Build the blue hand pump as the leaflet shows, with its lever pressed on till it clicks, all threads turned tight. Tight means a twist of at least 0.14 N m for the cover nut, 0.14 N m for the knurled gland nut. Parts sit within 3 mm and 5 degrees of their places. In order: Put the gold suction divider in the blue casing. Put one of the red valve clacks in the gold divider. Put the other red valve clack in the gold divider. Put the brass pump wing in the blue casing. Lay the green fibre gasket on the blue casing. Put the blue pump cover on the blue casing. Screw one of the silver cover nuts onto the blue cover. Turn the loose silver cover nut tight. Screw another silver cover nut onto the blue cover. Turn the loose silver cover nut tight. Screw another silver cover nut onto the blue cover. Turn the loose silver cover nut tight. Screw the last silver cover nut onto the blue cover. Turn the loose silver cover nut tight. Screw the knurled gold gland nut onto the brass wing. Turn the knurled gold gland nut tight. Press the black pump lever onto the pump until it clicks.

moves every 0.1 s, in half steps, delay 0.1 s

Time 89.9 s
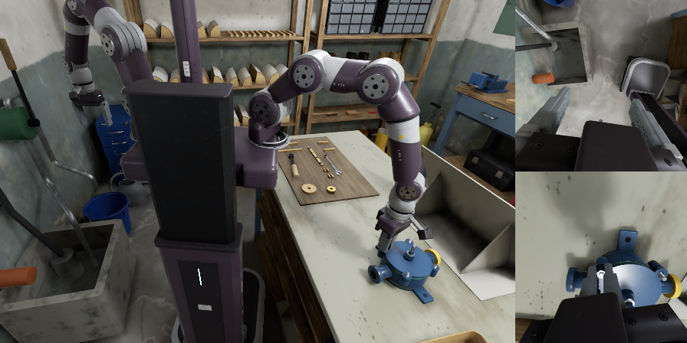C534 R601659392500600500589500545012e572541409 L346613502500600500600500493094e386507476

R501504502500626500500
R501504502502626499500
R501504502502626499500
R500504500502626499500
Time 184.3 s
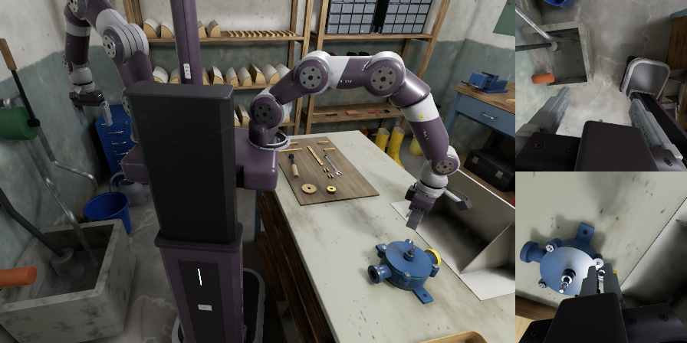C534 R623647401500600501562500578012e578539419 L346613502500600500600500493094e387508475

R504546486497492499500
R501530497
hold
hold
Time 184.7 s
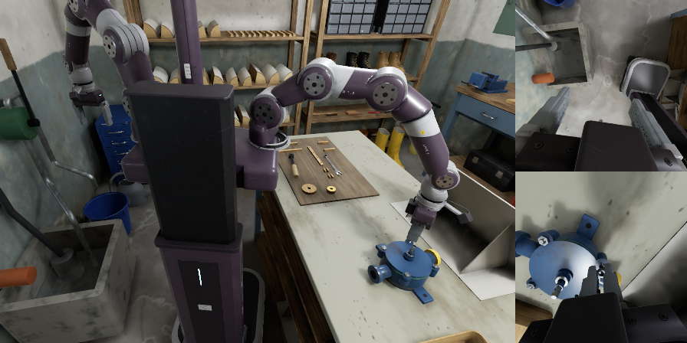C534 R624655399500600500558500582012e580547417 L346613502500600500600500493094e387508475

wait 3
R498498501
hold
hold
R498502504
R498508504502500499500
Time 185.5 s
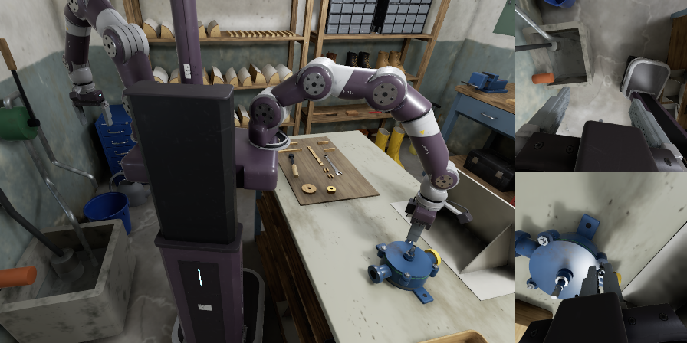C534 R624655399500600500558500582012e580547417 L346613502500600500600500493094e387508475

R497510502
R498510501
R498510501
R498510501
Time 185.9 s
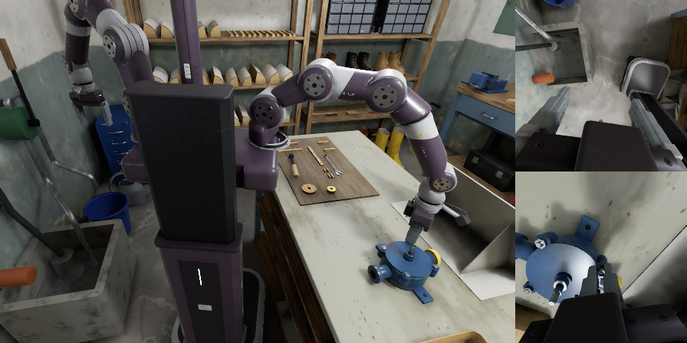C534 R624657399500600500558500582012e580548416 L346613502500600500600500493094e387508475

R498510501
R498510501
hold
hold
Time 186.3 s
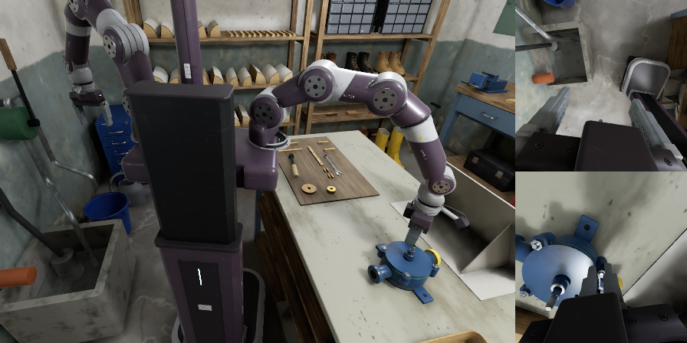C534 R624659399500600500558500582012e581550416 L346613502500600500600500493094e387508475

hold
R498504501500550500500
R498504501500600500500
R498504501500622500500
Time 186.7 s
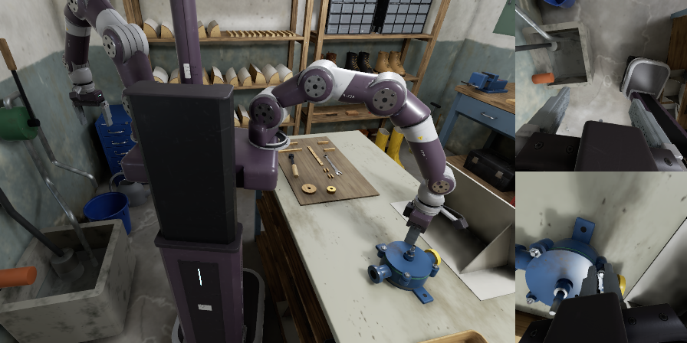C534 R624659399500600500575500566012e581550416 L346613502500600500600500493094e387508475

R498504501500624500500
R498504501502626499500
R498504501502626499500
R498504501502626499500
